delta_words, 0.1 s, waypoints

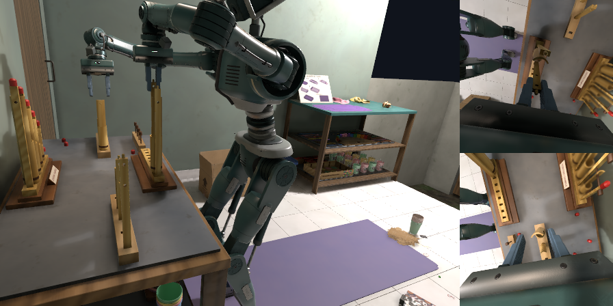R -475 194 1119, 14 94 -31, -91 0 -41, 47. L -229 131 936, 0 100 0, -91 0 -42, 15. Base. Camera 456, 3 33 94, 100 -8 0

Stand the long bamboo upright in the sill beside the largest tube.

R up 1 L right 1 down 3 away 1 tipaway 0 close 15 B500500500
